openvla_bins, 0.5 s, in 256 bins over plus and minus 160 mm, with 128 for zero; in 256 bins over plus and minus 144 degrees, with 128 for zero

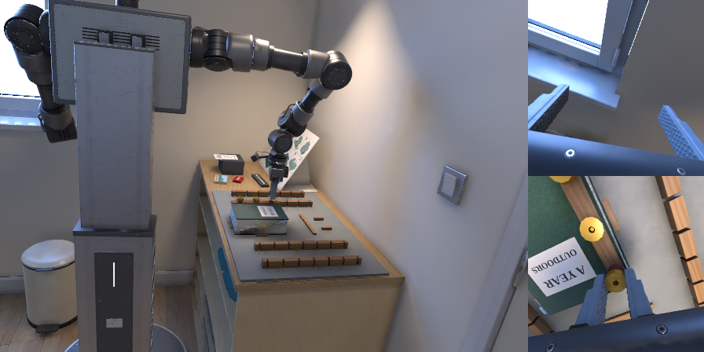R 33 70 1465, -12 94 33, -3 -34 94, 23. L -841 -437 1596, -40 15 90, 91 -5 41, 110. Base. Camera 652, 12 -94 -33

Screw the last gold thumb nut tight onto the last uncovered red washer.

127 137 131 127 134 130 1 128 128 128 128 128 128 255 128 128 128
